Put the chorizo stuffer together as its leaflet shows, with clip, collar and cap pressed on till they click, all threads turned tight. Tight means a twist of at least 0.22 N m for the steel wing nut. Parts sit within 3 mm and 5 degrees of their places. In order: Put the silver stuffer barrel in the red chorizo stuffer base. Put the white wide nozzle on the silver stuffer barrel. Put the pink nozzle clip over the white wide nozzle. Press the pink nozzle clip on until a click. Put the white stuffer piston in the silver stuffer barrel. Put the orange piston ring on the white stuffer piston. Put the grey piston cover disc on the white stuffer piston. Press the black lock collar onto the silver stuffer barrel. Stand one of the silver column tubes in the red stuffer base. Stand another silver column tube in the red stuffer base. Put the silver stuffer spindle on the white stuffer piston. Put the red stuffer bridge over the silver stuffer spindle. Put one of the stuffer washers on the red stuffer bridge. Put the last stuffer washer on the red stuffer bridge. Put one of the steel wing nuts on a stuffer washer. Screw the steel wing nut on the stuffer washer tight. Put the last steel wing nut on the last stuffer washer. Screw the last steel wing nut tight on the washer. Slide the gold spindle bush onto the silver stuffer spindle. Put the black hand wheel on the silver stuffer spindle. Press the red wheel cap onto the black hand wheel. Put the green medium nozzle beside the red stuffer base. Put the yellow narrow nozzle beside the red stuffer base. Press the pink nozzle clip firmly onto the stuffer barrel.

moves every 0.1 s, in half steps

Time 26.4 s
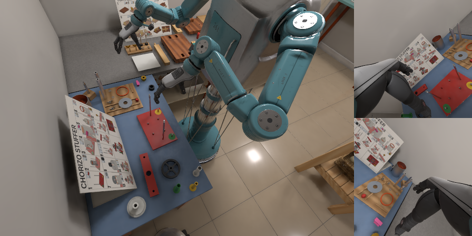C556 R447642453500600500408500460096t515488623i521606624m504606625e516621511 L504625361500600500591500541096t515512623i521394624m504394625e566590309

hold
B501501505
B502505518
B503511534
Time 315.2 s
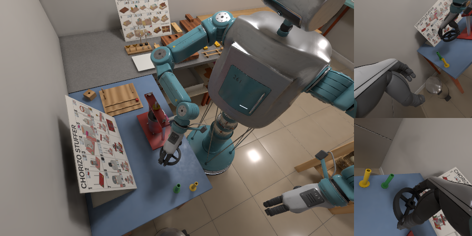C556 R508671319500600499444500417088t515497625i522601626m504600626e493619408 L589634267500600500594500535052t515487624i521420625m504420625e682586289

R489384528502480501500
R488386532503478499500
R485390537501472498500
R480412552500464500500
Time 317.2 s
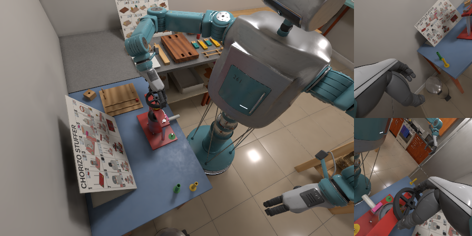C556 R489642371501600500560500420088t515497625i522601626m504600626e485602457 L589634267500600500594500535052t515487624i521420625m504420625e682585289

Ri497473503m501488500
hold
hold
R499502502500502500500
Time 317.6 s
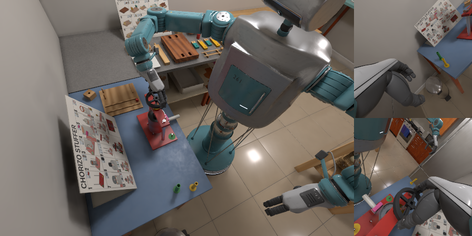C556 R489642371500600500560500420088t515497625i521601626m504600626e485602457 L589634267500600500594500535052t515487624i521420625m504420625e682585289

R499506502499504497500
R499508502
R497506501
R499506502
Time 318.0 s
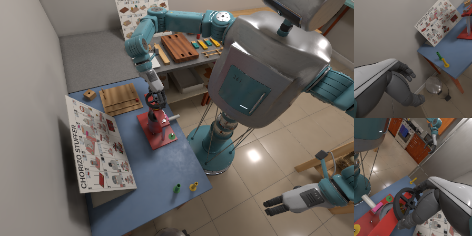C556 R489643371501600500559499419088t515497625i521601626m504600626e485602458 L589634267500600500594500535052t515487624i521420625m504420625e682585289

R500506500
R500506500
R500504500
R500504500
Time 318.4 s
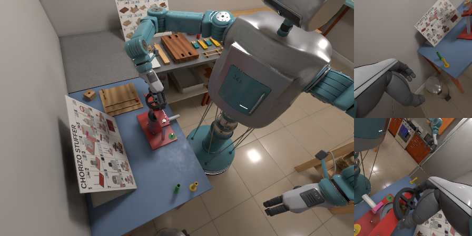C556 R489644371501600500559499419088t515497625i521601626m504600626e485603458 L589634267500600500594500535052t515487624i521420625m504420625e682585289

R500506500
R500508500
R500510500
R500510500
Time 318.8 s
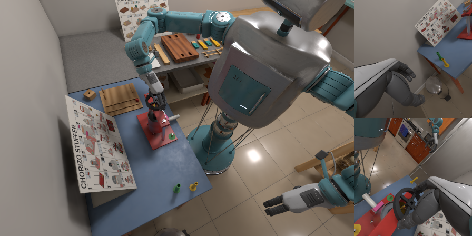C556 R489646371502600500559499419088t515497625i521601626m504600626e485603458 L589634267500600500594500535052t515487624i521420625m504420625e682585289

R500510500
R500510500
R500512500
R500512500
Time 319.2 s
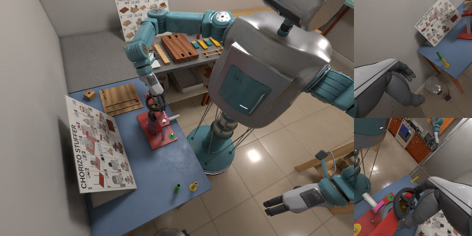C556 R489649371501600500559499419088t515497625i521601626m504600626e485604458 L589634267500600500594500535052t515487624i521420625m504420625e682585289

R500510500
hold
hold
hold
R503500499500516500500
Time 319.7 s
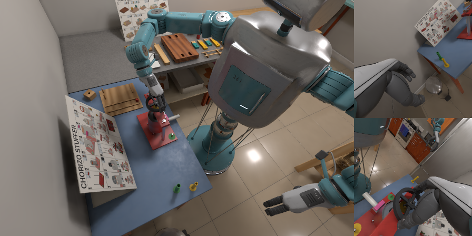C556 R489650371501600500559499419088t515497625i521601626m504600626e485604458 L589634267500600500594500535052t515487624i521420625m504420625e682585289

R503498499502534501500
R502498501502542501500t501537498i498472503m502488500
R500498500500538500500
R500500500500524500500
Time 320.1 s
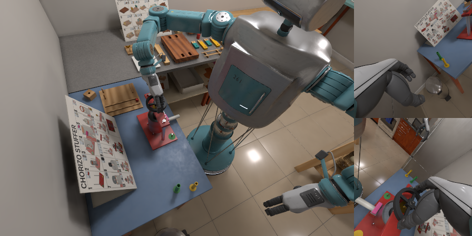C556 R489649371501600501536500407088t515497625i521601626m504600626e487603463 L589634267500600500594500535052t515487624i521420625m504420625e682585289

R500500500499506502500
R500502500500486500500
R500502500498472499500
R500500500498478499500
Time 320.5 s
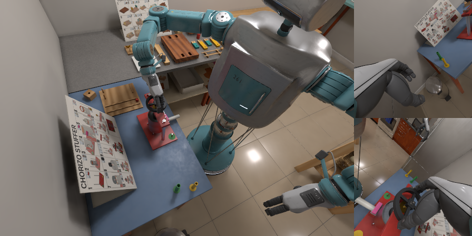C556 R489650371501600500541500409088t514497625i521601626m504600626e486604462 L589634267500600500594500535052t515487624i521420625m504420625e682585289

R500500500
hold
hold
Rt501519501i499486502m501494500
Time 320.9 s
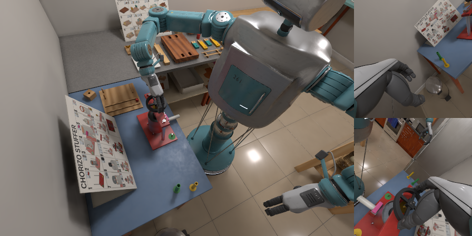C556 R489650371501600500545499411088t514497624i521601626m504600626e486604462 L589634267500600500594500535052t515487624i521420625m504420625e682585289

Rt501500500i500499500m500499500
Rt500499500i500501500m500501500
Rt500499500i500502499m500502500
Rt500500501i500502499m500503500
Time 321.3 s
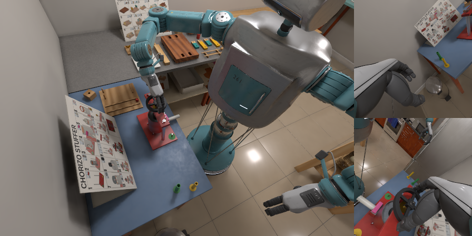C556 R489650371501600500545499411093t515494624i521602625m504602626e486604462 L589634267500600500594500535052t515487624i521420625m504420625e682585289

Ri500501500m500503500
Rt500495499i500502500m500503500
Ri500501500m500503500
Rt500495499i500501500
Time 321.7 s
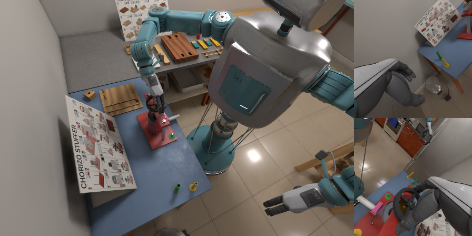C556 R489650371501600500545499411096t515490624i521605625m504605626e486604462 L589634267500600500594500535052t515487624i521420625m504420625e682585289

hold
hold
hold
R500494500
R499482502502500501500
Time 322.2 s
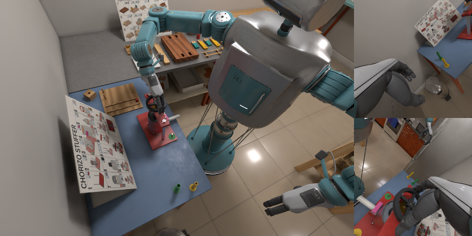C556 R489649371501600500545499411096t515488623i521604625m504606626e486604462 L589634267500600500594500535052t515487624i521420625m504420625e682585289

R496472505502502501500i500502499
R493468510500508500500
R493474510500510500500
R497486507
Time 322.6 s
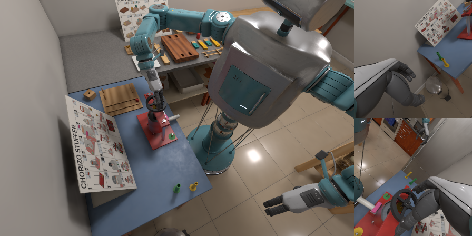C556 R488643373501600500541500409096t515488623i521602625m504606626e487602463 L589634267500600500594500535052t515487624i521420625m504420625e682585289

hold
hold
hold
Rm500499500
Ri498504498m500483499
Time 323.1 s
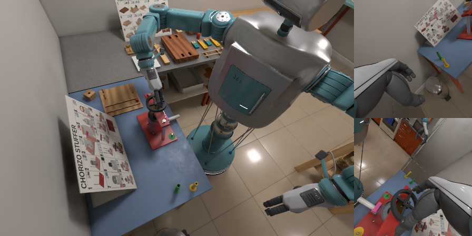C556 R488643373501600501540500409096t515488623i521602625m504605626e487601464 L589634267500600500594500535052t515487624i521420625m504420625e682585289

Ri496504498m500455485
Ri495504498m502444461
Rm502461454
Rm502484466
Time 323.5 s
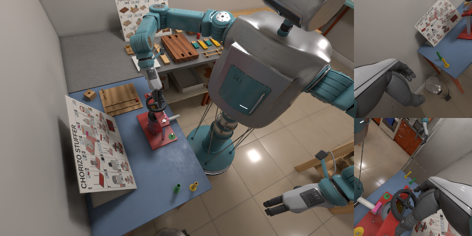C556 R488643373501600501540500409071t515488623i516602625m506546583e487601464 L589634267500600500594500535052t515487624i521420625m504420625e682585289

hold
Rm500499495
hold
hold
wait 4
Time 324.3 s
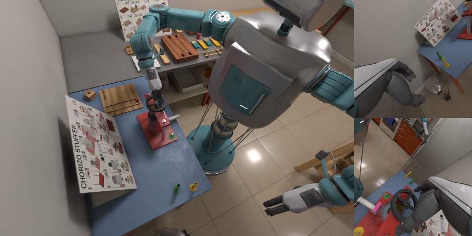C556 R488643373501600501540500409070t515488623i516602625m506544574e487601464 L589634267500600500594500535052t515487624i521420625m504420625e682585289

R484500521500518500500t500507502i499498501
R466500544500538500500t500513502i499492501
R454500567500556500500t501516501i500488500
R444502578500566500500t500512500i500489500
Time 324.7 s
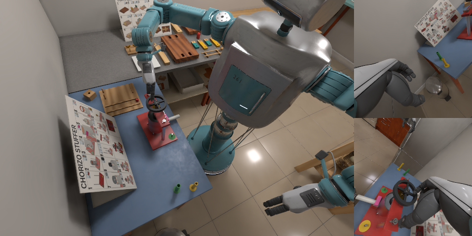C556 R481643383501600500511500401050t515502625i515591626m506544574e491598474 L589634267500600500594500535052t515487624i521420625m504420625e682585289

R440502582499570502500t500509499i500491499
R439504584499570502500t500511500i500489500
R439510584500572500500t500513500i500488500
R442520581500570500500t500512500i500488500
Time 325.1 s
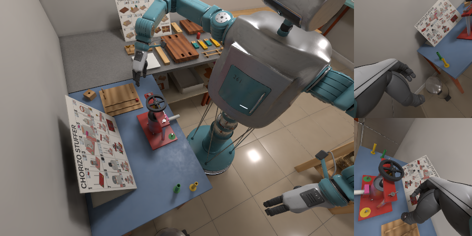C556 R468645401501600500460500408030t515516625i515578625m506544574e501591489 L589634267500600500594500535052t515487624i521420625m504420625e683585289

R454552565500556500500t500509500i500495500e528490531
R465586548500540500500t500501500i500495500
R473606534500530500500t500502500i500496500
R479612530502526501500
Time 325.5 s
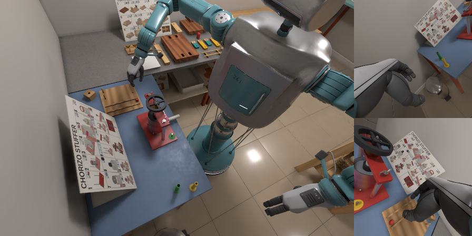C556 R461663411501600500436500423022t515521624i515572625m506544574e505590492 L589634267500600500594500535052t515487624i521420625m504420625e682586289

R481614527501524503500t501512498i501488498m500500498
R482612525499522502500t500501500i500498500m501500500
R483604523500520500500t500499500i500502500m500500501
R484590519500518500500
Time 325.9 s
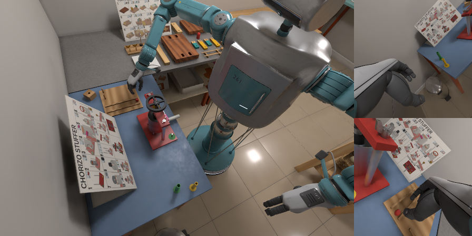C556 R457685416500600500425500434018t515524624i516569625m506544574e501596488 L589634267500600500594500535052t515487624i521420625m504420625e682586289

R490564513502512501500
R497540507
R499524502499502502500
R500514500
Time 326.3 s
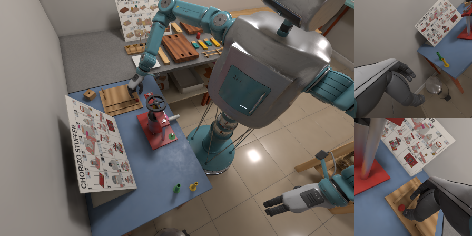C556 R456693417500600500422500437019t515523624i516570625m506544575e498600485 L589634267500600500594500535052t515487624i521420625m504420625e682586289

R500506500
hold
hold
hold
R500524500
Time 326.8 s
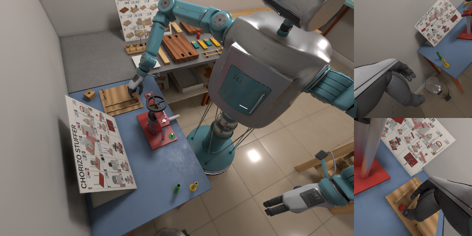C556 R456694417500600500422499437019t515523624i516570625m506544575e498600484 L589634267500600500594500535052t515487624i521420625m504420625e682586289

R500546500501500498500
R500548500
R498534499
R498522499
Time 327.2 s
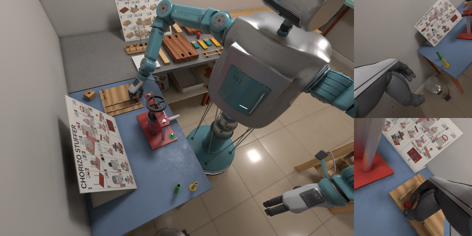C556 R456702417501600500422500437019t515523624i516570625m506544575e496605481 L589634267500600500594500535052t515487624i521420625m504420625e682586289

R501514498
hold
R500502500
hold
Ri499500500
hold
Rt500505500i500496500
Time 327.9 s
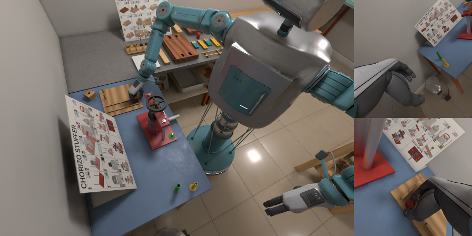C556 R456704417500600500422500437019t515523624i515570625m506544575e496606480 L589634267500600500594500535052t515487624i521420625m504420625e682586289

Rt500511500i500491500
Rt500511500i501489500
Rt500501500i500497500
Rt501505498i501494498m500500498
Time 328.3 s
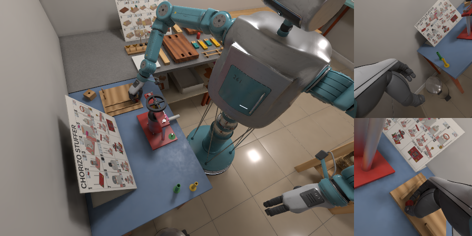C556 R456704417500600500422500437007t515532624i515564626m506544575e496606480 L589634267500600500594500535052t515487624i521420625m504420625e682586289

Rt501510497i501489497m500500497
R500490500t501512496i502488496m500500497
R500468500t501511497m500500497
R503438495502496501500t501511497m500500497
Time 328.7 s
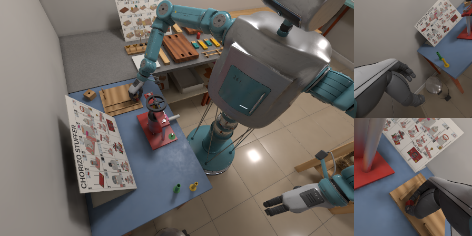C556 R456701417500600500422500437005t515533624i516561625m506544571e497604482 L589634267500600500594500535052t515487624i521420625m504420625e682586289

R511412485502492501500m500500497
R516396479500490500500m500500497
R517390477500488500500
R518388475500486500500m500500497
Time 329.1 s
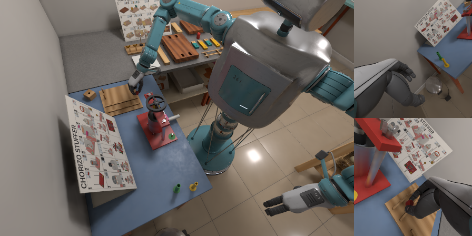C556 R458681413499600501426500432005t515533624i516561625m506544568e500596488 L589634267500600500594500535052t515487624i521420625m504420625e682586289

R518388475501486498500
R518388475499486497500m500500497
R516388474498486499500
R523396464500480500500
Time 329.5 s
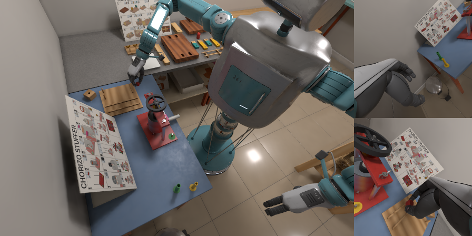C556 R462657408500600500434500425005t515533624i516561625m506544564e504590492 L589634267500600500594500535052t515487624i521420625m504420625e682586289

R537412449501472498500m500501498
R551436429501464498500
R559458415500456500500
R564472409500452500500
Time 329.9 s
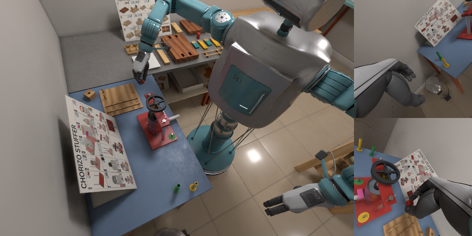C556 R472642394500600501454500411006t515533624i516561625m506545562e499592487 L589634267500600500594500535052t515487624i521420625m504420625e682586289

R565480407500450500500e450524433
R564486410498452499500e454518428
R558492419498456499500e460514429
R544502439501468498500
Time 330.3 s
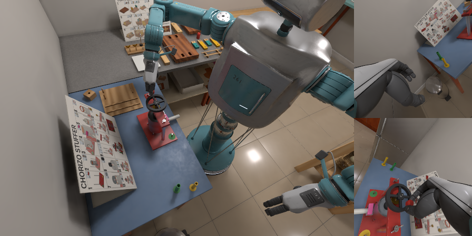C556 R485639376500600500487500401006t515533624i516561625m506545562e490597472 L589634267500600500594500535052t515487624i521420625m504420625e682586289

R527508462500480500500
R513510482498490499500
R505512494
R501510498
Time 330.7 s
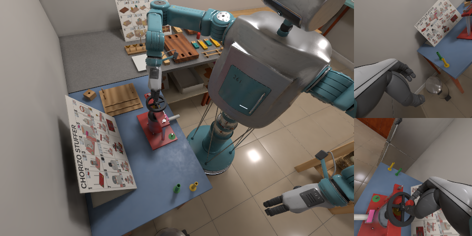C556 R489641371500600500497500400006t515533624i516561625m506545562e487599466 L589634267500600500594500535052t515487624i521420625m504420625e682586289

hold
hold
hold
R499502502
R501506503
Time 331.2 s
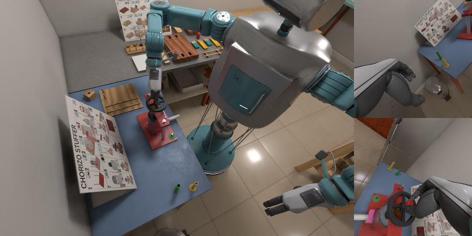C556 R489642371500600500497500400006t515533624i516561625m506545562e487599466 L589634267500600500594500535052t515487624i521420625m504420625e682586289

R501508503
R499508502
R500508500
R500506500
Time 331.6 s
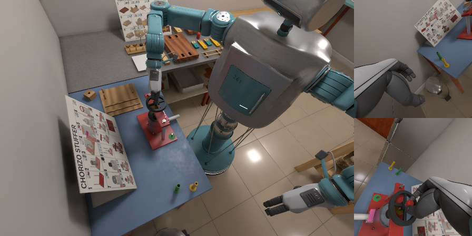C556 R489644371500600500497500400006t515533624i516561625m506545562e488599467 L589634267500600500594500535052t515487624i521420625m504420625e682586289

R500506500
R500506500
R500506500
R500504500
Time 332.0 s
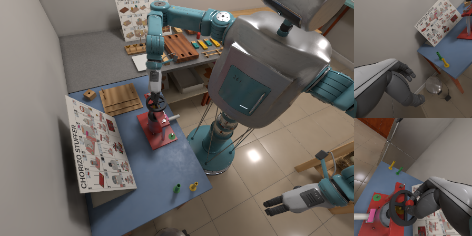C556 R489645371500600500497500400006t515533624i516561625m506545562e488599467 L589634267500600500594500535052t515487624i521420625m504420625e682586289

R500506500
R500508500
R500508500
hold
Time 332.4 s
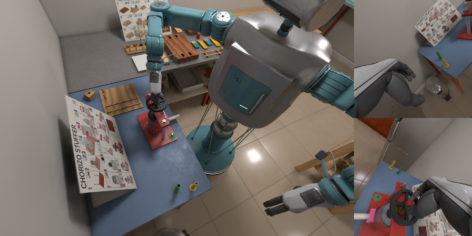C556 R489646371500600500497500400006t515533624i516561625m506545562e488600467 L589634267500600500594500535052t515487624i521420625m504420625e682586289

R500502500
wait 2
R500502500t503520493i502482494m500500501
R500506500t504529487i504473488
R500510500t504529487i505473488
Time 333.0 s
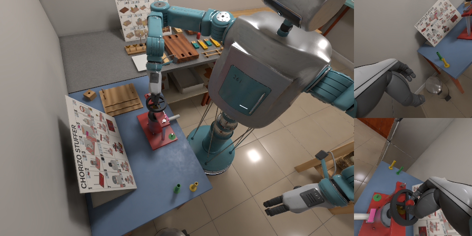C556 R489646371500600500497500400004t516535623i517562625m506545563e488600467 L589634267500600500594500535052t515487624i521420625m504420625e682586289

R499512502i505472487
R499516502
R499520502
R501522503
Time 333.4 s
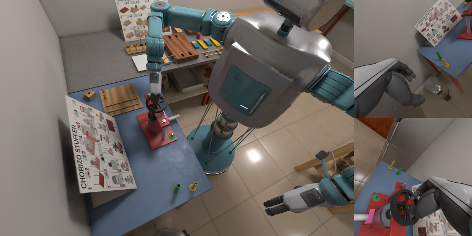C556 R489647370499600498497498400004t516535623i516561625m506545563e488600467 L589634267500600500594500535052t515487624i521420625m504420625e682585289

R500526504
R500530504
R498502499500500500500
hold
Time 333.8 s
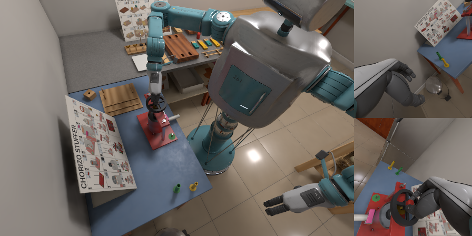C556 R489647370499600498497498400004t516534623i516561625m506545563e488600467 L589635267500600500594500535052t515487624i521420625m504420625e682586289

hold
hold
hold
hold
hold
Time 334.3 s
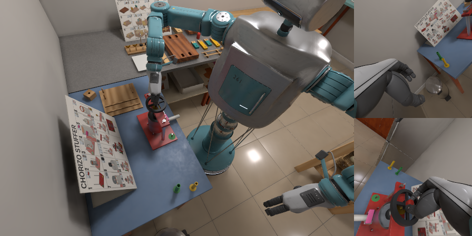C556 R489647370499600498497498400004t516534623i516561625m506545563e488600467 L589634267500600500594500535052t515487624i521420625m504420625e682586289

R500500500
hold
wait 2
Lt500503501i499496501m500505498
Lt500510501i498488501m500518489
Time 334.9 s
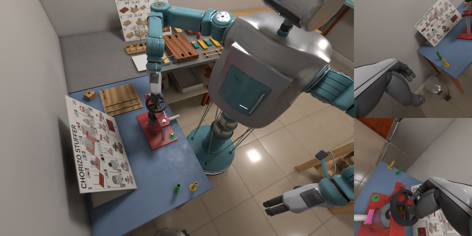C556 R489647370499600498497498400004t516534623i516561625m506545563e488600467 L589634267500600500594500535053t515488624i521418625m504421625e682586289

Lt500519500i496482500m501531471
Lt500521498i495483498m502530458
Lt500515498i496487498m501515466
Li498493498m501505480
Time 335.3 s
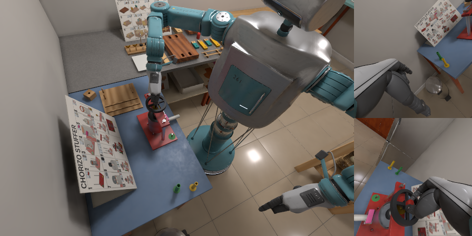C556 R489647370499600498497498400004t516534623i516561625m506545563e488600467 L589634267500600500594500535071t515511623i515395624m506456580e682586289

Lm501501492
hold
Rt502522492i504478491 L495504502500502500500t500498501i500504501
Rt500507498i501492498 L475518511494514499500t500492501i500509501
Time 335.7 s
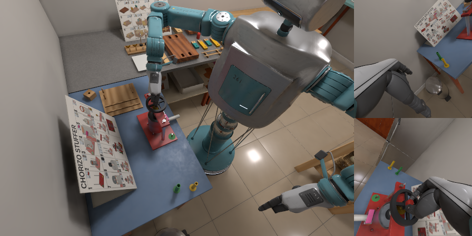C556 R489647370499600498497498400004t515534623i519561625m506545563e488600467 L588635267500600500594500534067t515511623i515401626m506457575e682585289

Rt500499500i499500500 L451534521487528499500t500489501i500511500
Rt501499500i497501500 L428548533483540499500t500487501
Rt501499500i499502500 L413558539480548500500i500503498
Rt501498500i499502500 L408564541478552501500i500506499e405484467
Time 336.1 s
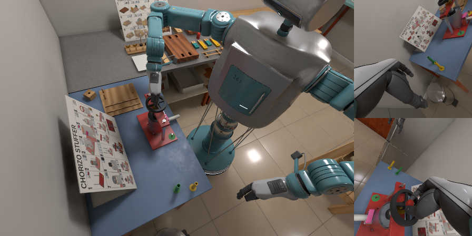C556 R489647370499600498497498400008t515532624i516564625m506545563e488600467 L572645273499599487600501504048t515496626i515411625m506457575e670582283

Rt501493500i500506500m500499502 L406564540477552502500t500497498i500512500
Rt500491500i499507500m500500502 L406564540478552505500t500492499i500512500
R499498502i500504500m500498507 L408564541480552506500t500490500i500512500
R499482502t499497501i499501500m500499507 L408564541479552508500t500489500i500505500
